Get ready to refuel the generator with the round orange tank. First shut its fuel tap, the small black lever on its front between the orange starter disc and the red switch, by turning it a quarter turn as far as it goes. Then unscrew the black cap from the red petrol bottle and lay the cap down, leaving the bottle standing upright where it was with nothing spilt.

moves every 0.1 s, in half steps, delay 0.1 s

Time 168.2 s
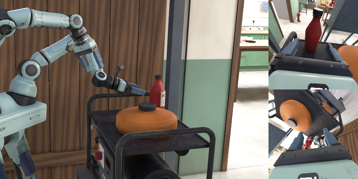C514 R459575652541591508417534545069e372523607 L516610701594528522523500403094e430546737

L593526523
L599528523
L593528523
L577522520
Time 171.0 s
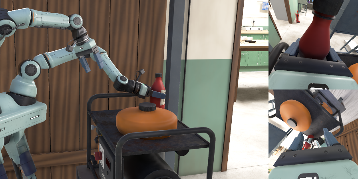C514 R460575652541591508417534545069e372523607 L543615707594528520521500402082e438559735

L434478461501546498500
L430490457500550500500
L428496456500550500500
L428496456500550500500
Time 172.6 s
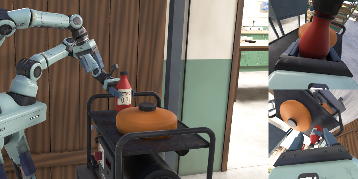C514 R459575652541591508417534545069e372523607 L494610677562528427424500435082e410567771

L403502414500550500500
L400504406500552500500e522592495
L399504403500550500500e532580484
L404504408500548500500e537568477
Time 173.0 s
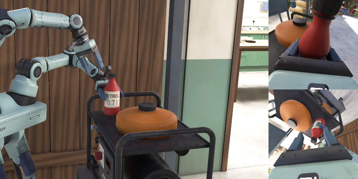C514 R459575652541591508417534545069e372523607 L477611662536528411407500462082e412586773

L413504416500542500500e538550474
L431504434500534500500
L448504450500524500500
L469502471500514500500
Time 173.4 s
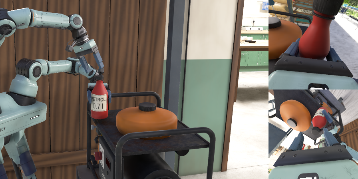C514 R460575652541591508417534545069e372523607 L464612650517528406402501482082e416592770

L484500486
hold
hold
hold
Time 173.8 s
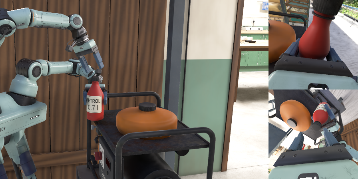C514 R459575652541591508417534545069e372523607 L460612646511528405401501489082e419593768

R500508500499500506500
R499516502498500514497
R499528502495500526500
R498536504493500534497
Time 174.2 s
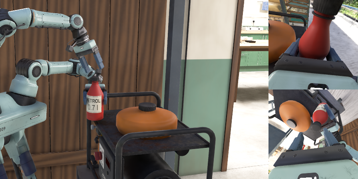C514 R459576652539592507416532545068e373523607 L460612646511528405401501489082e419593768

R499540502493500539500
R499540502493500539500
R498538504494498537500
R497534503494498532485
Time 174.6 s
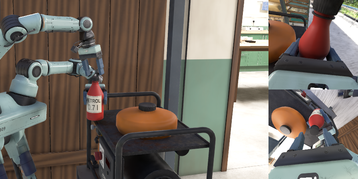C514 R459583652517598504411514544065e386532614 L460612646511528405401500488082e418593768

R497528503495498526500
R497520501495500520500
hold
hold
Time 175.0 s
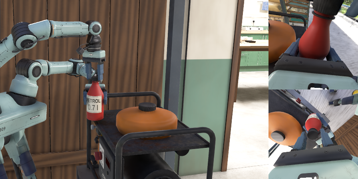C514 R459587652503600501410502543050e391537618 L461612646511528405401500488082e418593768

R500502500
R500502500500500500460
R500500500500500500460
R499500502500500500466
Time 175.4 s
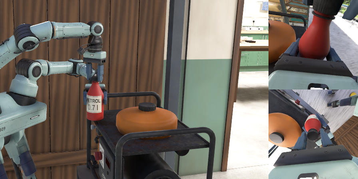C514 R459587652501600501410501543034e392538619 L460612646511528405401501489082e418593768

hold
R499500502500496500500
R500500500500474500500
R500500500500444500500
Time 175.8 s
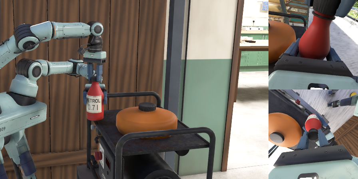C514 R459587653502600501410501543034e392538619 L460612646511528405401501489082e418593768

R498500499500406500500
R498500499500378500500 L498498499499504502500
R498500499500362500500
R500500500498356499500
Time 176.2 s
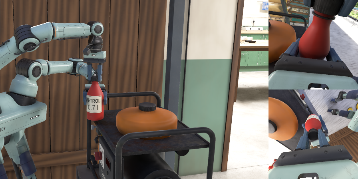C514 R459587653501600501400501504034e392539618 L460612646512528405401501488082e418592768

R500500500498356499500
R497500501499354497500
R497500501500354500500
R498500499500354500500
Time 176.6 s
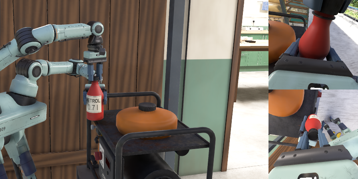C514 R459587653501600501435501424034e394542616 L460612646511528405401501489082e418593768

R500500500500356500500
R500500500500356500500
R498500499501356498500
R497500501501354498500
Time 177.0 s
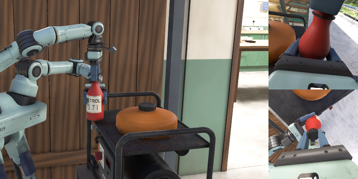C514 R459587653501600501500501400034e395543615 L460612646511528405401501489082e419593768

R497500501501354498500
R498500499500354500500
R498500499500356500500
R498500499500356500500
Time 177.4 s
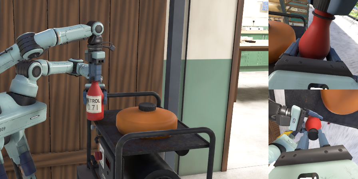C514 R459587653501600501579499439034e397546614 L460612646511529405401501489082e419593768

R498500499500356500500
R498500499500354500500
R498500499500354500500
R498500499500354500500
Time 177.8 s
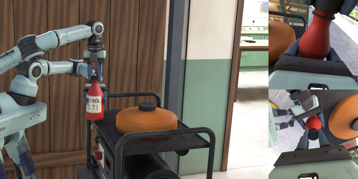C514 R459587653501600501600499504034e398548613 L460612646511529405401501489082e419593768

R498500499498356499500
R498498499498356499500
R498496499498356499500
R500496500498358499500
